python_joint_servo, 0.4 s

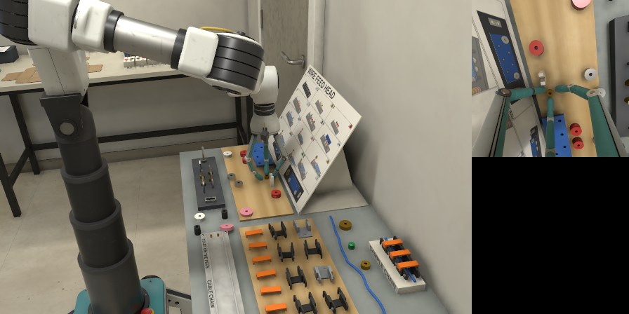R joints 75 18 -112 97 70 -66 -52, 503 17 18, 0 0 -100, -74 67 0, 24, tips 0 -19 199, 16 9 199, -16 9 199. Torso joints 485. Camera 279 -1098 715, 11 87 -49, 99 -15 -5
arm.servo_j([1.307, 0.316, -1.961, 1.692, 1.226, -1.152, -0.902])
arm.gripper.move(0.024)
arm.move_thumb(0.000, -0.019, 0.199)
arm.move_index(0.016, 0.009, 0.199)
arm.move_middle(-0.016, 0.009, 0.199)
torso.move(0.485)

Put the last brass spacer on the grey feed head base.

arm.servo_j([1.306, 0.316, -1.961, 1.690, 1.225, -1.151, -0.903])
arm.gripper.move(0.015)
arm.move_thumb(0.000, -0.013, 0.199)
arm.move_index(0.012, 0.007, 0.199)
arm.move_middle(-0.012, 0.007, 0.199)
